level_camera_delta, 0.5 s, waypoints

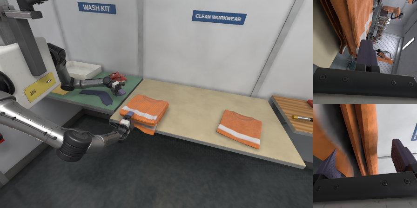R -138 683 798, 32 2 95, 1 -100 2, 93. L -232 626 1044, 80 26 -55, 20 -97 -17, 0. Base. Camera 1555, 3 57 82, 100 -5 0

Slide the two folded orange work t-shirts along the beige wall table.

R494513476499500500501 L521496531521525507500 B500500500
